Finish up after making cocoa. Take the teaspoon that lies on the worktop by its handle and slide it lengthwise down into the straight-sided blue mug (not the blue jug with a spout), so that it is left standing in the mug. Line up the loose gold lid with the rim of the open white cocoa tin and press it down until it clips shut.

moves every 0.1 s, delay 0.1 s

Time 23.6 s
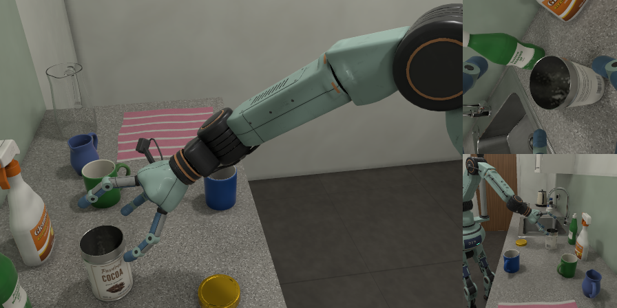C534 R448628388421557479556582515120t500432647i559534647m441534647e562545366

R495507498
R488514496
R483520495500500501500
R483521495
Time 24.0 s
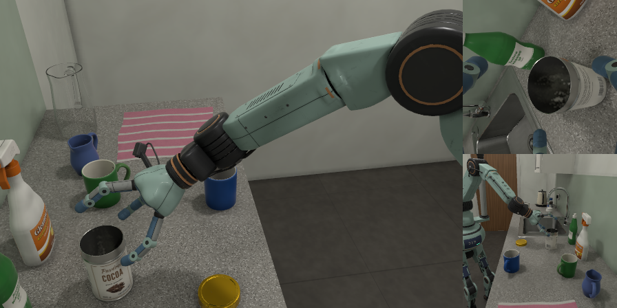C534 R446631387421558479556582515120t500432647i559534647m441534647e560548367

R485518496
R489513497
R494507498500500500500
hold
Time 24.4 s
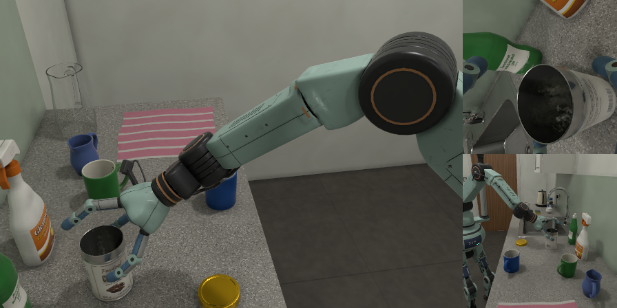C534 R439639385421557478555582515120t500432647i559534647m441534647e554554368

hold
hold
Ri483491501m516491501
Ri479488501m521488501
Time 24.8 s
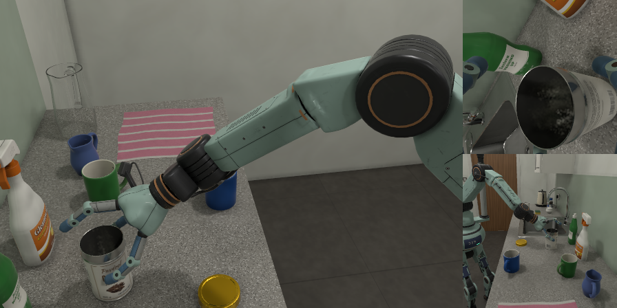C534 R439640385421557478555582514115t500432647i556532647m444532647e553555368

Ri479488500m521488500
Ri484491499m516491499
Ri479489497m521489497
hold
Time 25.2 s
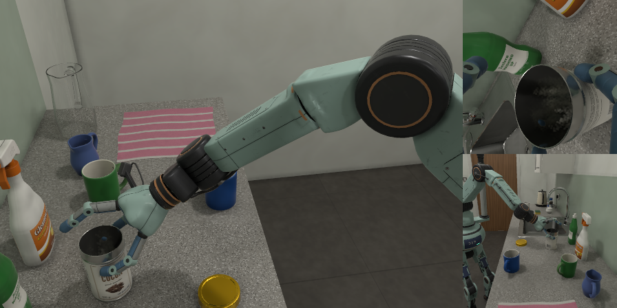C534 R439640385421557478555582514095t500432647i544522648m456523648e553555368

Ri480493497m520493497
hold
Ri480496497m520496497
hold
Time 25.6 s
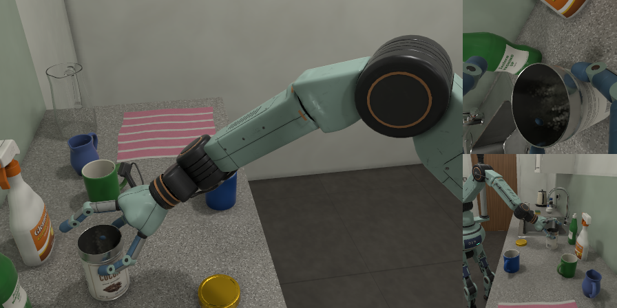C534 R439640385421557478555582514093t500432647i543520648m457520648e553555368

hold
hold
hold
R501499500
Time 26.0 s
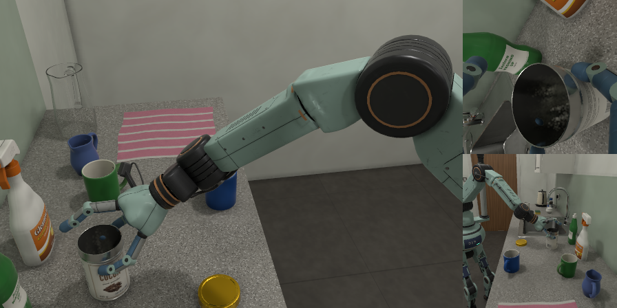C534 R439640385421557478555582514093t500432647i543520648m457520648e553555368

hold
hold
hold
R505496499
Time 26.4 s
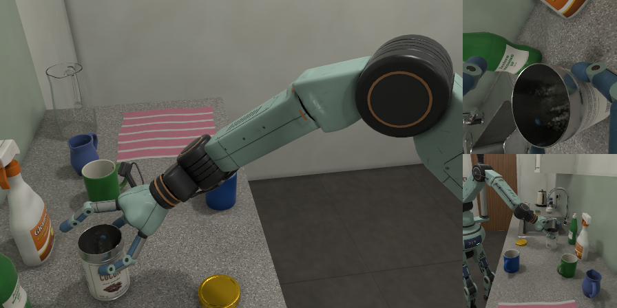C534 R439640385421557478555582514093t500432647i543520648m457520648e554555368

R511493497
R518492495
R523494494
R523499494
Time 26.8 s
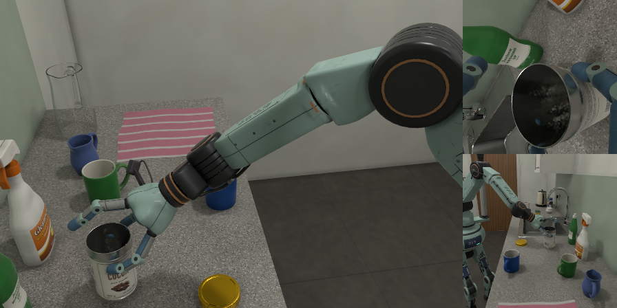C534 R445637383420557479555582514093t500432647i543521648m457520648e557551367

R521504494
R515507496
R509507497
R504504499
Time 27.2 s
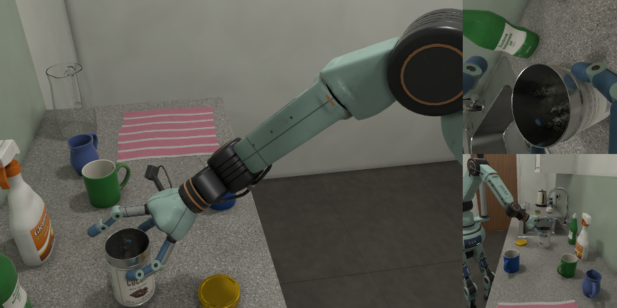C534 R452639381420557479555582514093t500432647i543521648m457520648e561546366

hold
hold
hold
hold
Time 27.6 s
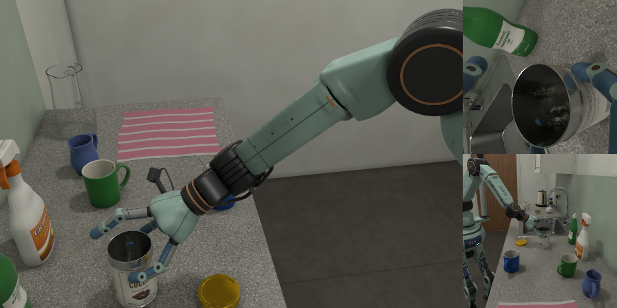C534 R453640381421557478555582514093t500432647i543521648m457520648e561546366

hold
R500500499
hold
hold
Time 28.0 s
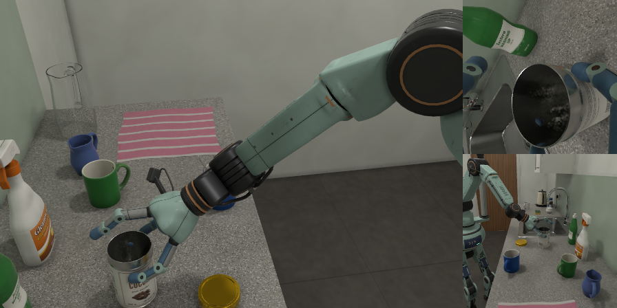C534 R453640381421557478555582515093t500432647i543521648m457520648e561546366

hold
R500500500i490498499m510498499
Ri500500501m500500501
Rt500498500i502501500m498501500
Rt500495500i503502500m497502500
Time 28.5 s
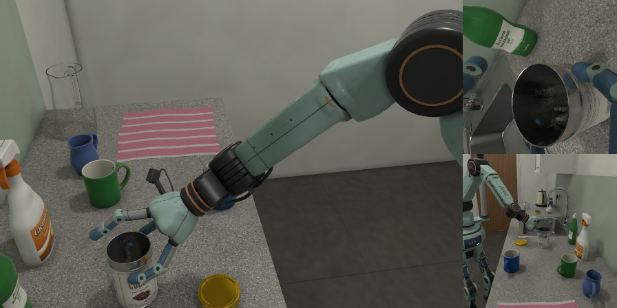C534 R453640381421557478555582515095t500432647i544521648m456521648e560547366

Ri511508499m489508499
Rt500503500i510509499m490509499
Rt500509500i507507499m494507499
Rt500509500i502504499
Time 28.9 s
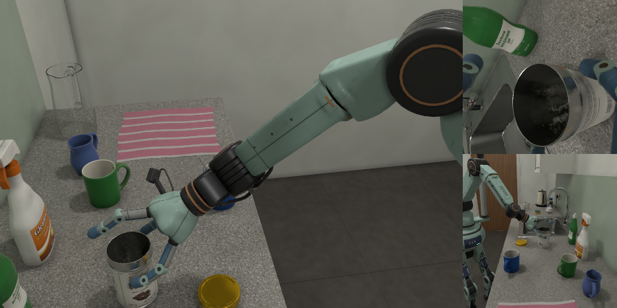C534 R453640381421557478555582515111t500428647i553527648m447527648e561547366

hold
Ri499501499
R502498500t500501500
R504494501
R507488502500500501500
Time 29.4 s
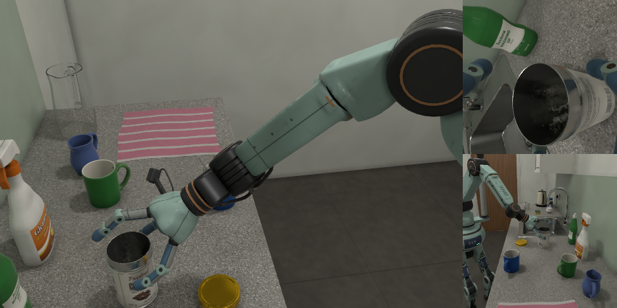C534 R453640381421557478555582514108t500437647i554531646m446530647e561546366

R510484502501501501500
R515481502502502499500
R521480502504502495500
R526483501505501491500
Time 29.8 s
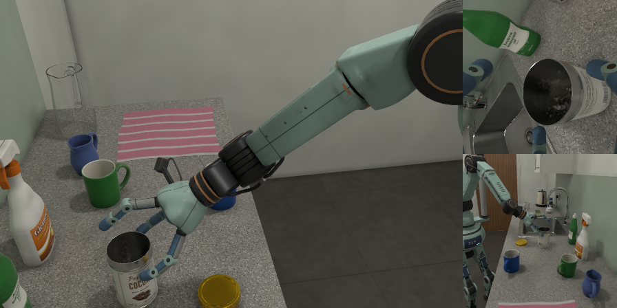C534 R458634382420557481555582515108t500437647i554531646m446530647e566541364

R528489499506501487500
R528496498506501485500
R527501497506500483500
R525506497506499482500
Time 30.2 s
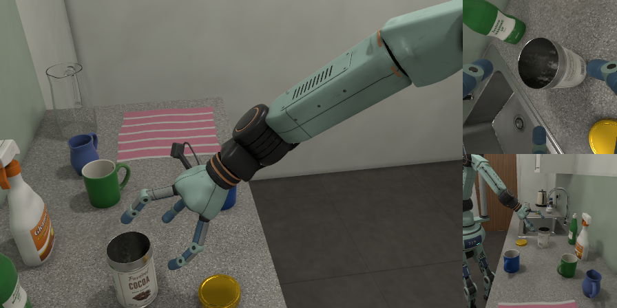C534 R470629382431571487568570520108t500438647i554531646m446530647e576533358

R523509497506499482500
R521512497505500482500
R521514497505499482500
R519515497504499482500
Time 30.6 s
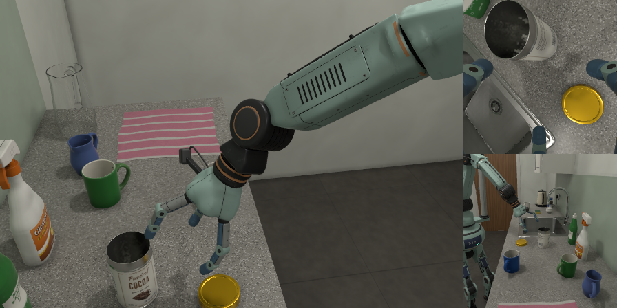C534 R481633380451587493583549525108t500438647i554531646m446530647e578531355

R517516498504499482500
R515518498503499482500
R513518498503499483500
R510518498502498485500
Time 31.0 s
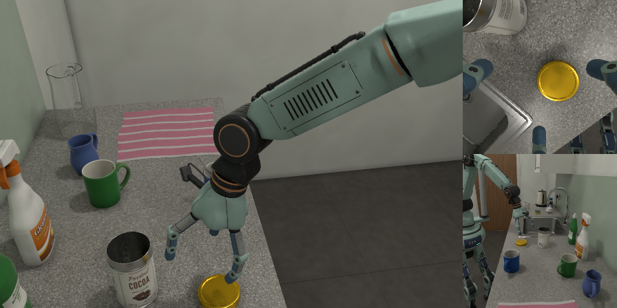C534 R489640379476597497593524529108t500438647i554531646m446530647e573533355

R507518499502499487500
R504518500501499490500
R502517499500499492500
R501513499500500495500
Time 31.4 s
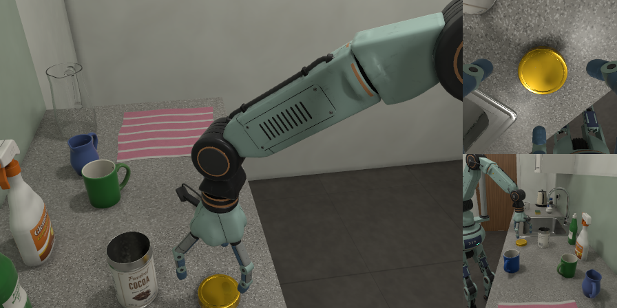C534 R493649379496600499595504531108t500438647i554531646m446530647e564540356

hold
R501501500
hold
hold
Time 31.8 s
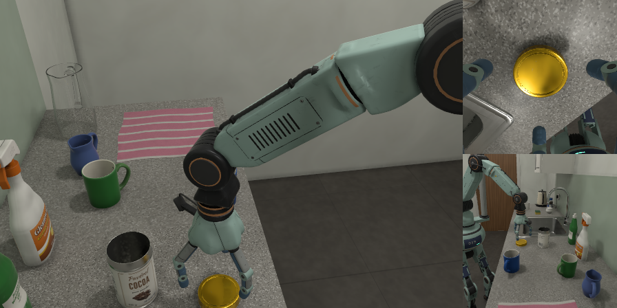C534 R494652379499600500595501531108t500438647i554531646m446530647e563541357

R500509500t500503501i496497501m502500500
R501517500t500513500i483490500m515492500
R501523500t500503500i495497500m503499500
R500524500t500513499i483490498m517491499
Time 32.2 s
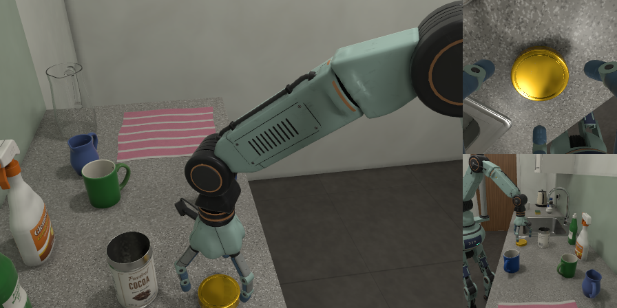C534 R494655379499600499595501531099t500442647i549528647m449529647e561542357

R500521500t500495500i508505500m495503499
R500514500i508505500
R501508500i513507500m490506499
R500503500i505503500
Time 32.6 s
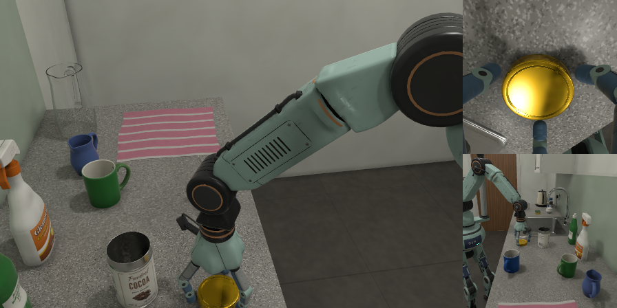C534 R494664379499600499595501531093t500444647i546527647m453527647e558546358

Rm498501500
hold
Rt500508500i495497500m506496501
Rt500513500i490494500m511494500
Rm510494500
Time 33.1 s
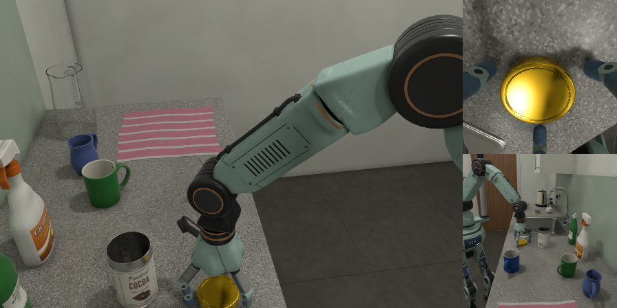C534 R494665379499600500595501531100t500442647i551529647m450529647e558546359

Ri490494500m510494500
Rt500498500i494497500
Rt500505499i484491497m516491497
Rt500520495i468482489m532482489
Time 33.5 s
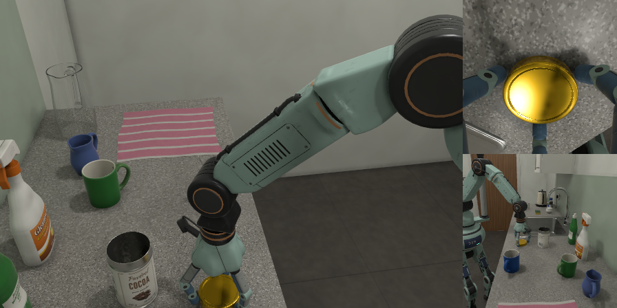C534 R494665379499600500595501531081t500451647i543524647m458524647e558546359

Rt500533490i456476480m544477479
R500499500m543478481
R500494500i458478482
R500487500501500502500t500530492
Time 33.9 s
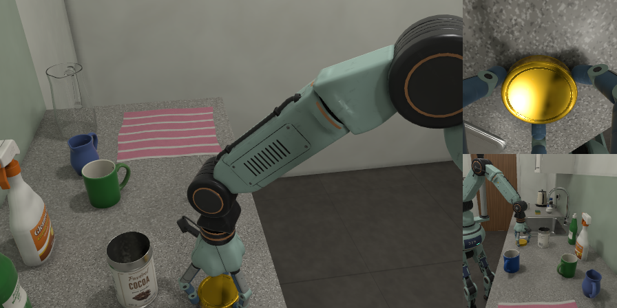C534 R494665379499600500595501531077t500453646i541522646m460522646e558546359

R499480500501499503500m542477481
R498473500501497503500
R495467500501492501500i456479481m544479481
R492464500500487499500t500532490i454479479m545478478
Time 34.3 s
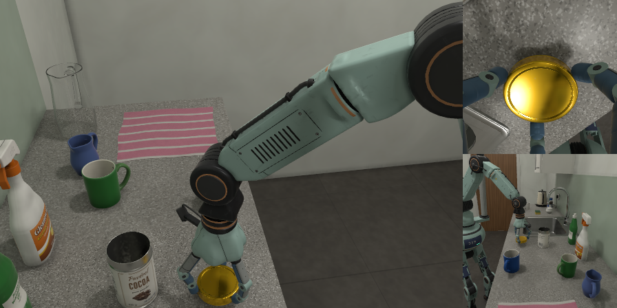C534 R493656379496600501594504533073t500455646i541519646m460519646e562542357

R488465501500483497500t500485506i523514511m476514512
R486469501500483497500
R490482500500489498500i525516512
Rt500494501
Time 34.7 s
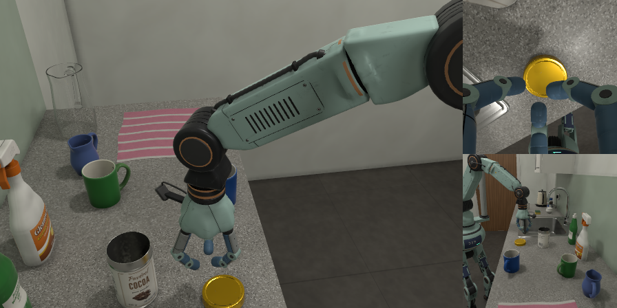C534 R489641379498600501584501554038t500469645i522512643m479511644e564540355

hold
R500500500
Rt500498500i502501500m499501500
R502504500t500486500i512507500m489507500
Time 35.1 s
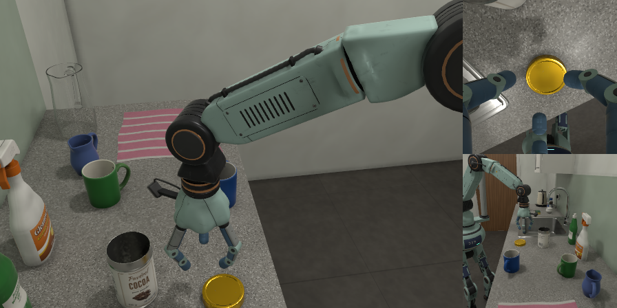C534 R488640379499600501582501557059t500463646i532519647m467518647e564540355

R506510500t500479500i518511500m482511500
R509515500t500482500i516509500
R511519500
R511522500
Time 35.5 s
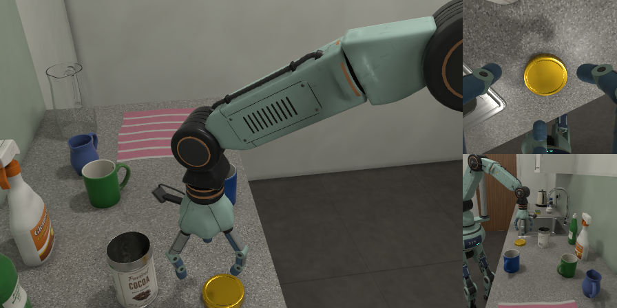C534 R491645379499600501582501557097t500443647i549528647m451528647e564540356

R511522500499500499500
R509523500
R507525500
R504523500
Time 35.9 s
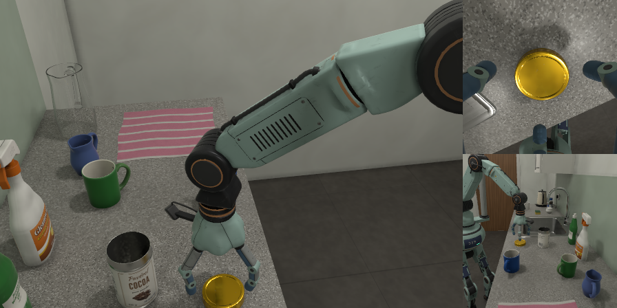C534 R495655379500600500582500557101t500441647i551529647m449529647e562542357

R502522500
R500518500
R500513500
R500507500
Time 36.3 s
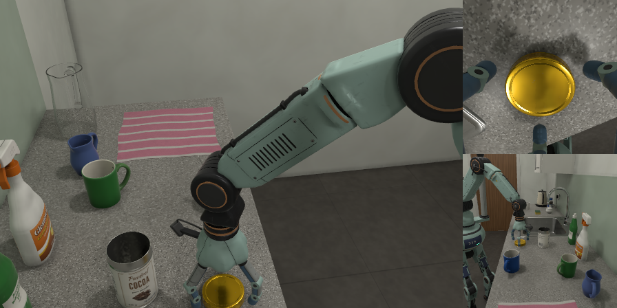C534 R496663379500600500582500557101t500441647i551529647m449529647e559545358

hold
hold
Rt500505500i498499500m502499500
Rt500514500i490494500m510494500
hold
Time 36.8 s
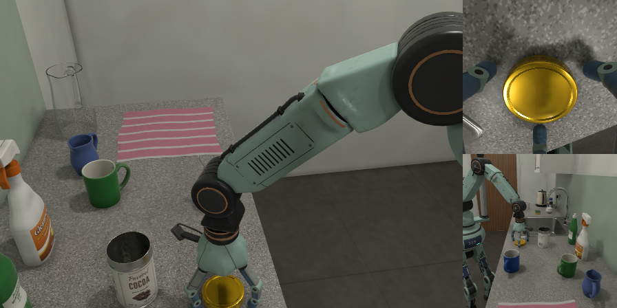C534 R496665379500600500582500557100t500442647i551529647m449529647e558545359

Rt500508500i490494500m510494500
Rm510494500
Rt500508498i488493498m512493498
Rt500523495i471484492m528485492
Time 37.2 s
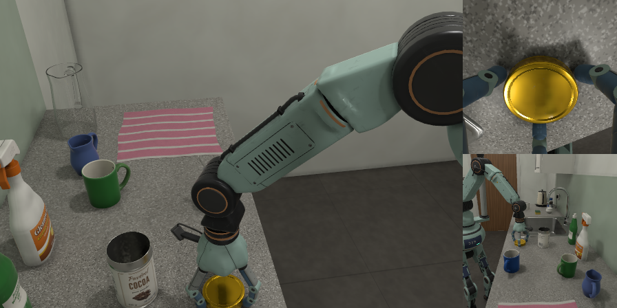C534 R496665379500600500582500557081t500452647i543524647m458523647e558545359

Rt500536488i456476481m542477481
Rt500536488i455476480m543476480
hold
Ri456475480m543475480
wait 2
R500495500500500501500
R500488500501500502500
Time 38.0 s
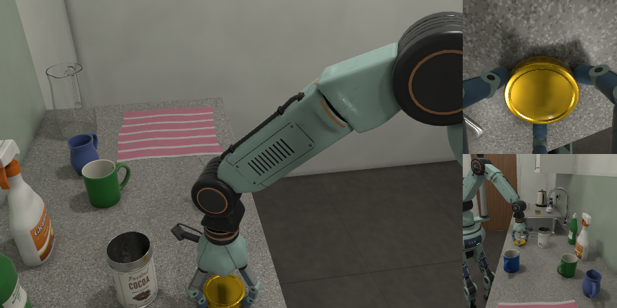C534 R496665379500600500582500557077t500456646i542524646m459524647e558545359

R500481500501499503500
R499475500501498503500
R496468500501496501500
R492463500500492499500
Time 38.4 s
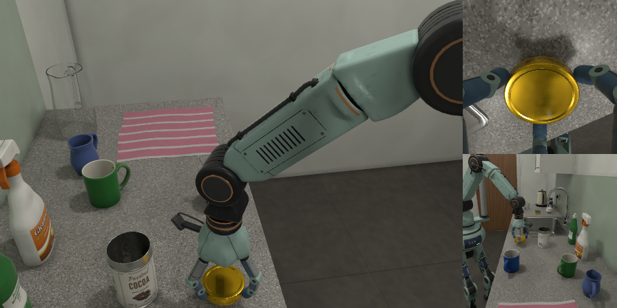C534 R495657379496600501582503558077t500456646i542524646m459524647e563541357

R485460501500488498500
R478459502499485496500
R472463502499483495500
R468471501499483495500
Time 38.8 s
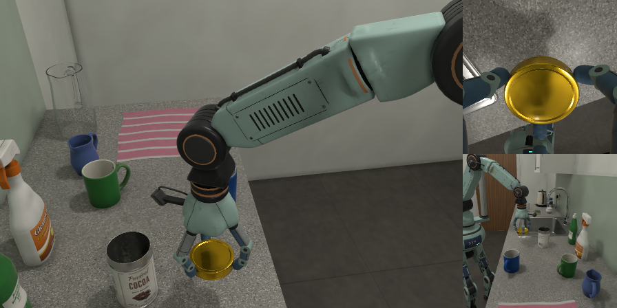C534 R489639379498600500570501571077t500456646i542524646m459524647e565539355

R462477501498483496500
R458482502498484497500
R456488502499485498500
R458493502499487500500
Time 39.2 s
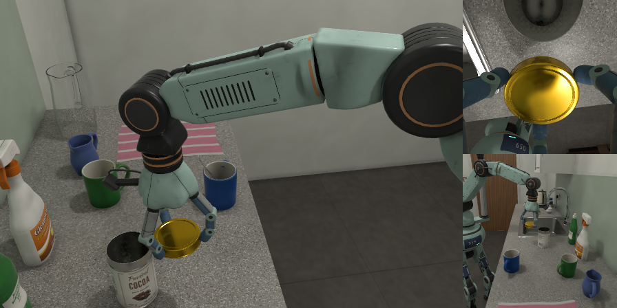C534 R474628380505600499550499586077t500456646i542524646m459524647e553550357

R464497501500490502500
R471500501501492503500
R479501501501495504500
R485501501500498504500
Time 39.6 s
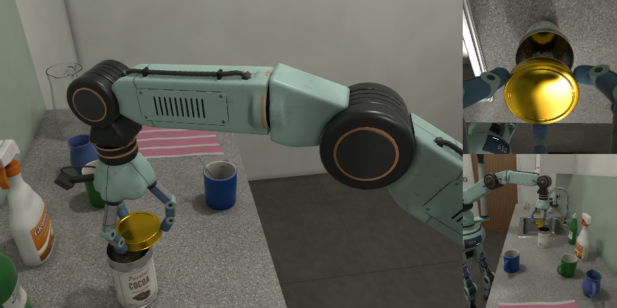C534 R458625380503600499535499594077t500456646i542524646m459524647e540568358

R492500500
hold
R499500500
hold
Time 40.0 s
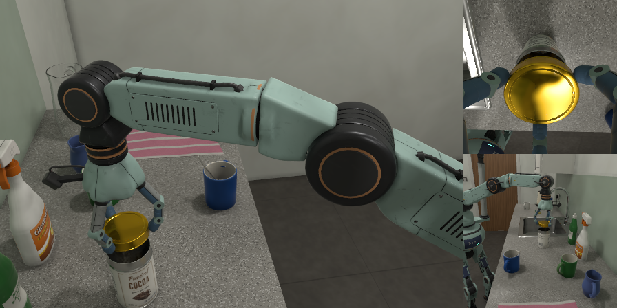C534 R454626380500600499534501594077t500456646i542524646m459524647e538573358

hold
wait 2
R500507500
R500514500
R500514500
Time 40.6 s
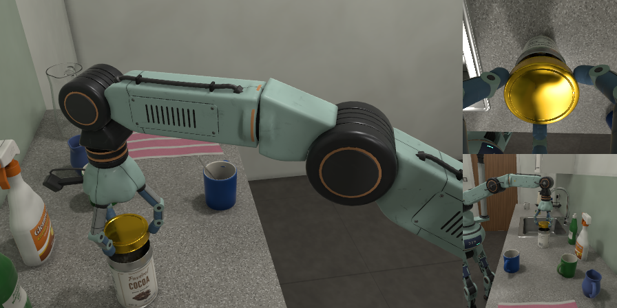C534 R454629380500600499534501594077t500456646i542524646m459524647e538572358

R501512500t500533489i455476480m543476480
R501510500
R500507500
R499506500
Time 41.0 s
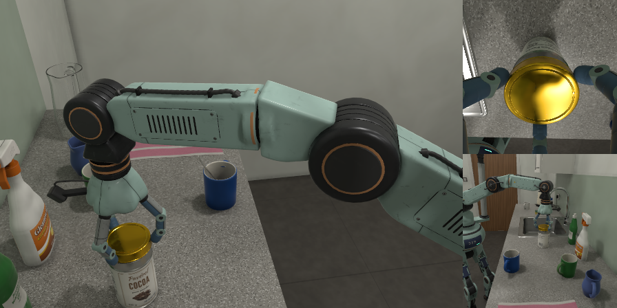C534 R454633380500600499534501594077t500456646i542524646m459524646e538571358

R500506500
hold
R500504500501500500500
hold
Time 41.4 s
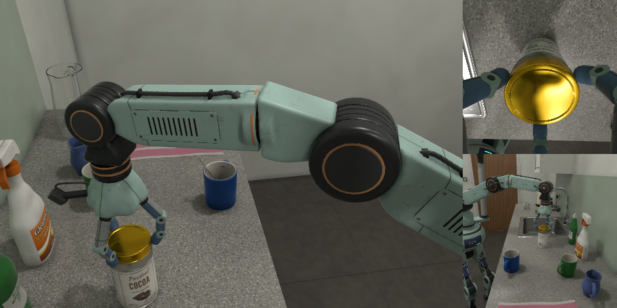C534 R454634380500600499534501594077t500456646i542524646m459524646e538571358

hold
R500501500
R499498500
R499497500
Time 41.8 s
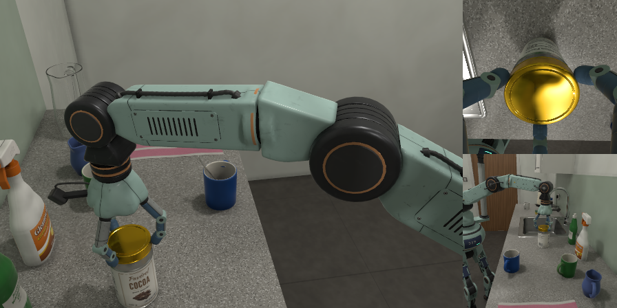C534 R454633380500600500534500594077t500456646i542524646m459524646e538571358

hold
hold
R500499499
hold
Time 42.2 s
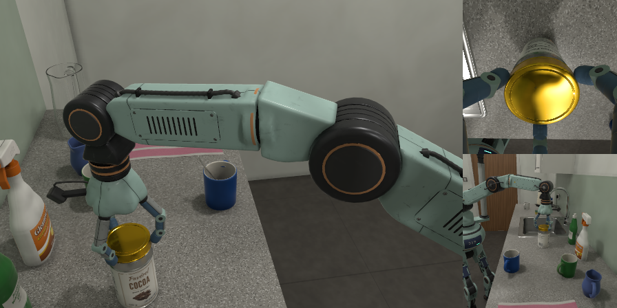C534 R454633380500600500534500594077t500456646i542524646m459524646e538571358

R500500500
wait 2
R500501500
R501502500
R501502500
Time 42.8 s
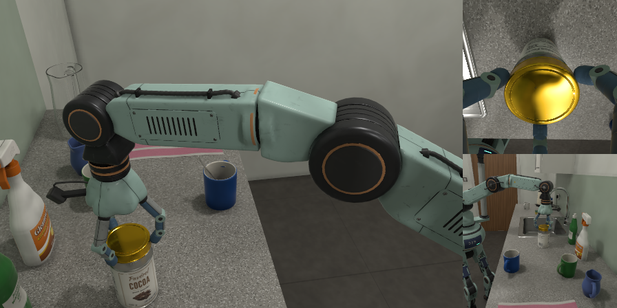C534 R454633380500600500534500594077t500456646i542524646m459524646e538571358

R500502500
R499503500
R500504500
R500503500
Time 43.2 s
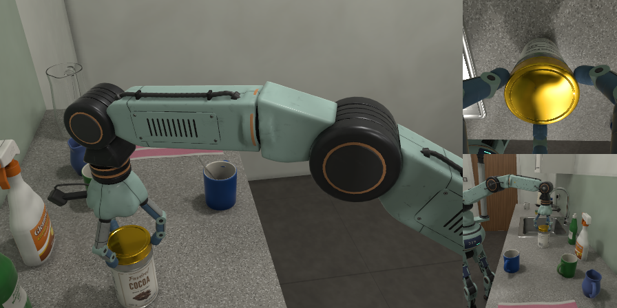C534 R454634380500600500534500594077t500456646i542524646m459524646e538571358

hold
hold
R500504500
R500508500
R500509500
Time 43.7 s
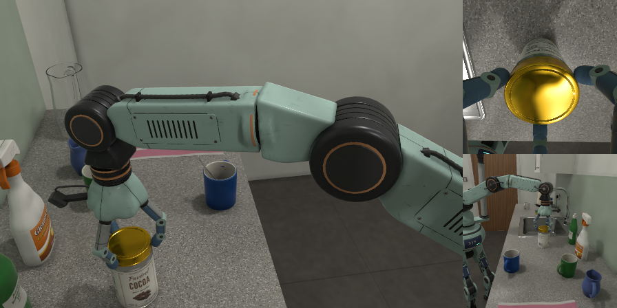C534 R454635380500600500534500594077t500456646i542524646m459524646e538571358

R500509500
R500511500
R500514500
Rt500533489i456475480m543475480
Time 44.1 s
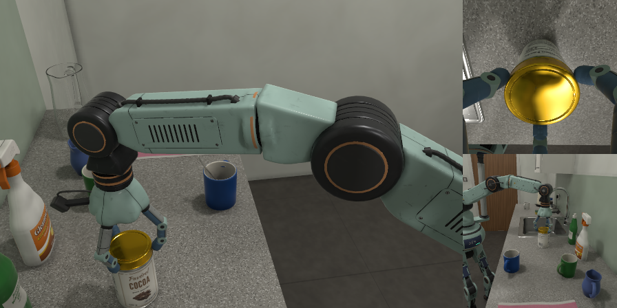C534 R454637380499600500534500594077t500456646i542524646m459524646e538571358

hold
R499507501
R499502501
R500499500
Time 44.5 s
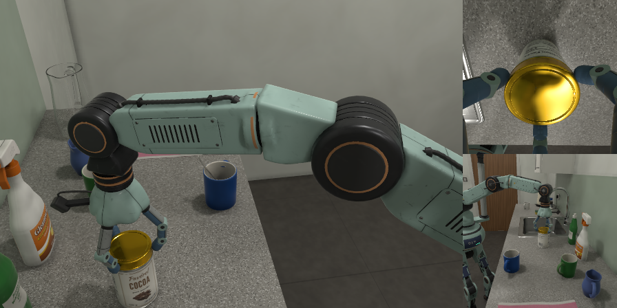C534 R454637380499600500534500594077t500456646i542524646m459524646e538571358

R500497500
R500496500
hold
hold
